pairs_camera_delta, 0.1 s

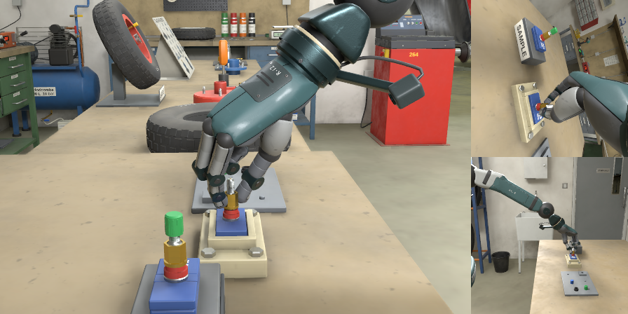R -4 36 536, -20 81 55, -85 14 -51, 2, tips 14 35 124, 16 58 125, 7 44 73. Camera 240, -1 -96 -26

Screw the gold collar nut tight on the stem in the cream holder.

position x=-1 y=+1 z=+1 rotation rx=-12.4 ry=+17.5 rz=-0.9 grip=-2 thumb thumb_x=+2 thumb_y=+13 thumb_z=-4 index index_x=+2 index_y=-9 index_z=-2 middle middle_x=+0 middle_y=+0 middle_z=-3
